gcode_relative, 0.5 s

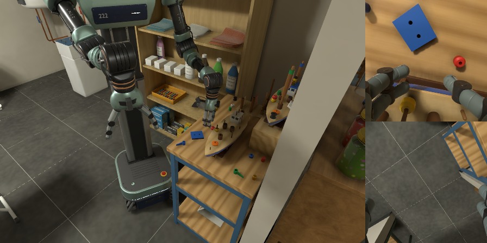R 614 -89 353, 0 0 -100, 0 100 0, 126, tips 0 -75 146, 12 74 147, -12 74 147. L 400 327 99, 5 -1 -100, -64 77 -4, 42, tips 0 31 146, 12 -29 147, -12 -29 147. Base. Camera 1148 -138 785, -73 30 -62, 38 92 0

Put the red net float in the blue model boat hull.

T1 G91 G1 X0.3 Y0.4 Z-0.2
T2 G91 G1 X-35.3 Y47.6 Z-44.2 A-0.7 B1.0 C0.0 S42.3
